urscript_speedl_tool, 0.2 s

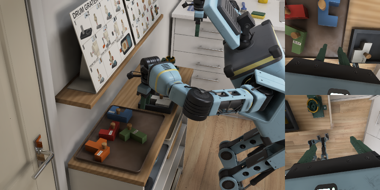R 316 773 1896, 0 100 0, 17 0 98, 110. L 22 916 1365, -10 99 6, 46 -1 89, 36. Base. Camera 1010, 1 54 84, 100 -1 0

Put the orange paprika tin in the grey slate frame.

speedl(in_tool([0.000, 0.000, 0.000, 0.00, 0.00, 0.00]), a=5) # right
rq_move(0) # right
speedl(in_tool([0.030, -0.278, -0.005, 0.09, 0.25, -0.49]), a=5) # left
rq_move(172) # left
set_base([0.000, 0.000, 0.00])
